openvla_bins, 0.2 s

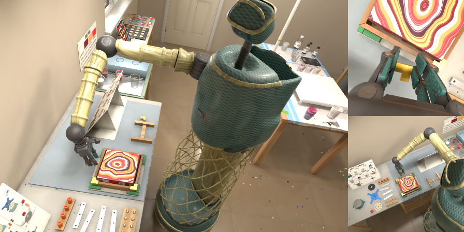R -448 241 1334, 12 69 71, 14 70 -70, 35. Base. Camera 2067, 16 -71 -68

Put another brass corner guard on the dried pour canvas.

158 121 141 137 99 107 0 128 128 128
